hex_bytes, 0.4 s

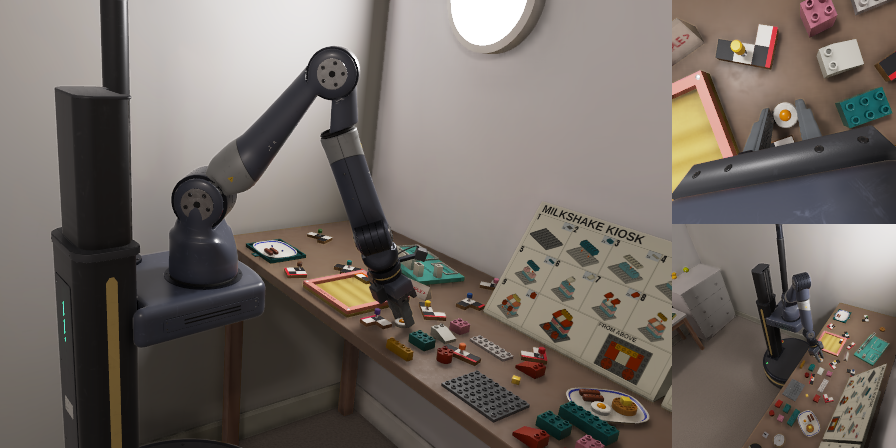R 199 590 1235, 40 89 21, 49 -2 -87, 33. Base. Camera 609, 2 30 95, 100 -8 0

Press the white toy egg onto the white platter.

8A87536E67FB83A7CDCAA800800800
